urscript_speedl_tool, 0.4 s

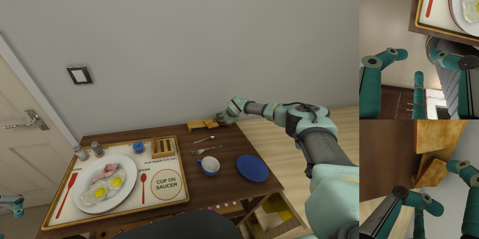R 293 580 664, 9 87 49, 17 -50 85, 78, tips 0 28 102, 49 28 147, -49 28 147. L -480 463 105, 0 100 1, 60 0 80, 44, tips 0 30 147, 26 -15 147, -26 -15 147. Base. Head -15 40. Camera 651, 0 65 76, 100 0 0

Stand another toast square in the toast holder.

speedl(in_tool([0.009, -0.002, 0.071, 0.01, 0.01, -0.02]), a=5) # right
rq_move(116) # right
set_thumb([0.000, 0.001, 0.003]) # right
set_index([0.000, 0.000, 0.000]) # right
set_middle([0.000, 0.000, 0.000]) # right
speedl(in_tool([0.000, 0.000, 0.000, 0.00, 0.00, 0.00]), a=5) # left
rq_move(176) # left
set_thumb([0.000, 0.000, 0.000]) # left
set_index([0.000, 0.000, 0.000]) # left
set_middle([0.000, 0.000, 0.000]) # left
set_base([0.000, 0.000, 0.000])
set_head([0.00, 0.00])
